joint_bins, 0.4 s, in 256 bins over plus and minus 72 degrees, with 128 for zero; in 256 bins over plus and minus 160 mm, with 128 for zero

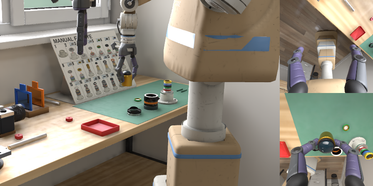R joints 68 95 -95 96 -62 -1 -135, 207 -597 121, 0 0 -100, -69 -72 0, 37, tips 0 -27 145, 0 26 146. L joints 124 -13 -104 78 -74 36 -87, 347 -13 351, 0 0 -100, 0 -100 0, 126, tips 0 75 146, 0 -74 147. Torso joints 573. Base. Camera 260 1179 546, -6 -96 -26, -100 5 3

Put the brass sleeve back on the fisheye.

135 147 120 133 128 131 114 44 128 128 128 128 128 128 128 128 128 128 128 128 128 255 128 128 128 128 128 128 129 128 128 128
